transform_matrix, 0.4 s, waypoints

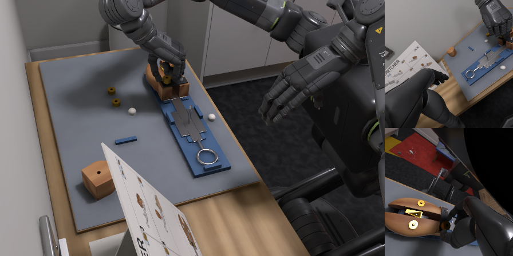R 479 -171 91, 0 1 -100, -98 21 1, 13, tips 16 27 124, 15 67 125, 6 43 74, -10 40 66, -21 39 59. L 310 107 208, 0 0 -100, -100 0 0, 96, tips 15 12 123, 21 -106 124, 4 -106 125, -13 -107 122, -28 -104 102. Camera 715 605 718, -27 -66 -70, -95 30 9
right matrix: -0.212 -0.977 -0.005 0.479 -0.977 0.212 0.007 -0.171 -0.006 0.006 -1.000 0.091; gripper: 0.013; thumb: 0.016 0.027 0.124; index: 0.015 0.067 0.125; middle: 0.006 0.043 0.074; ring: -0.010 0.040 0.066; little: -0.021 0.039 0.059
left matrix: 0.002 -1.000 0.000 0.310 -1.000 -0.002 -0.001 0.107 0.001 0.000 -1.000 0.208; gripper: 0.096; thumb: 0.015 0.012 0.123; index: 0.021 -0.106 0.124; middle: 0.004 -0.106 0.125; ring: -0.013 -0.107 0.122; little: -0.028 -0.104 0.102

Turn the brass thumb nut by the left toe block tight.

right matrix: -0.211 -0.977 -0.003 0.480 -0.977 0.211 0.005 -0.172 -0.004 0.004 -1.000 0.091; gripper: 0.011; thumb: 0.016 0.030 0.124; index: 0.015 0.065 0.125
left matrix: 0.002 -1.000 -0.001 0.311 -1.000 -0.002 0.000 0.106 0.000 0.001 -1.000 0.208
